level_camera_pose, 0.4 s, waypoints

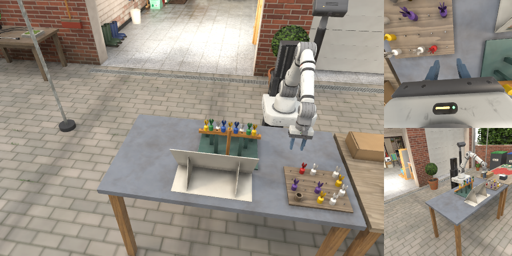R 539 948 1025, -2 100 -9, -99 0 17, 42. Base. Camera 1126, -1 62 78, 100 1 0
R635737506498600491401500517042 B500500500

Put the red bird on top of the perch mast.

R649752499498599488401500516042
